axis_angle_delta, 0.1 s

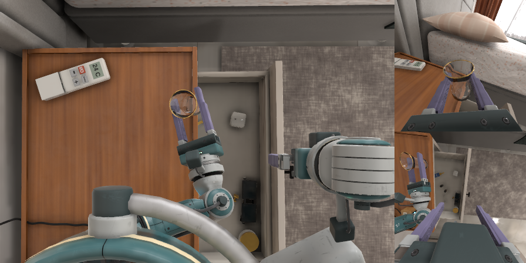R 295 11 752, 0 0 -100, 0 -100 0, 80. L 417 204 598, 93 24 -28, 31 -91 27, 44. Camera 322 180 1358, 3 0 -100, -1 -100 0

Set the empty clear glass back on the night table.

right position: 0.0 0.0 0.0
left position: 3.0 1.9 -1.7; rotation: 0.95 0.20 -0.25 13.7; gripper: 3.9
